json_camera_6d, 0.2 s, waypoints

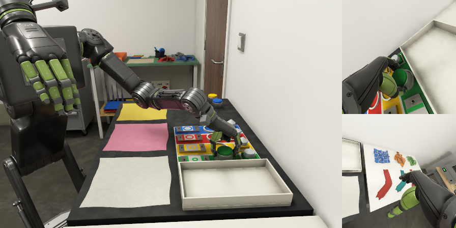R -217 -32 462, 2 92 39, 77 24 -59, 96, tips 15 -12 123, 21 106 124, 4 106 125, -13 107 122, -28 104 102. L 187 134 843, 4 92 40, -100 6 -2, 49, tips 15 -14 124, 24 -78 125, 6 -77 125, -10 -43 56, -22 -42 50. Base. Camera 494, -2 -92 -38
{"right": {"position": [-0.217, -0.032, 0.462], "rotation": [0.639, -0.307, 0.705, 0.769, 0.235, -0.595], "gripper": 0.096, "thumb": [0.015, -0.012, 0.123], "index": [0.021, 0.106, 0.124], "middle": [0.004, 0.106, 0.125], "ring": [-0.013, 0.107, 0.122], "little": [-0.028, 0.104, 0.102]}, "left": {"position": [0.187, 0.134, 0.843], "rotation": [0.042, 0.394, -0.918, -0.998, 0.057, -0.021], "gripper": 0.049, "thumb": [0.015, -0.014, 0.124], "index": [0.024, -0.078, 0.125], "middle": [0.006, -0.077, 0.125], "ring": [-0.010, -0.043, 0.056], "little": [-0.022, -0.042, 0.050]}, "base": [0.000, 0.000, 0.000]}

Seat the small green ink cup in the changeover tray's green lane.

{"right": {"position": [-0.217, -0.032, 0.462], "rotation": [0.639, -0.307, 0.705, 0.769, 0.234, -0.596], "gripper": 0.096, "thumb": [0.015, -0.012, 0.123], "index": [0.021, 0.106, 0.124], "middle": [0.004, 0.106, 0.125], "ring": [-0.013, 0.107, 0.122], "little": [-0.028, 0.104, 0.102]}, "left": {"position": [0.187, 0.136, 0.845], "rotation": [0.043, 0.394, -0.918, -0.998, 0.057, -0.022], "gripper": 0.034, "thumb": [0.016, -0.037, 0.120], "index": [0.023, -0.067, 0.123], "middle": [0.006, -0.066, 0.122], "ring": [-0.011, -0.042, 0.056], "little": [-0.022, -0.042, 0.050]}, "base": [0.000, 0.000, 0.000]}
